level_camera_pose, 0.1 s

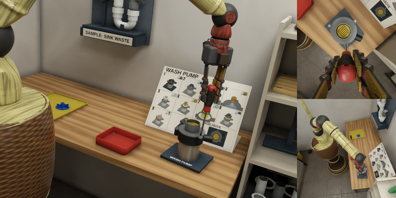R 256 373 1069, -1 100 0, 94 1 35, 30. Base. Camera 666, 4 36 93, 99 -11 0
R564593517499600500594501535030 B500500500

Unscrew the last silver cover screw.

R564594517499600500563501577021
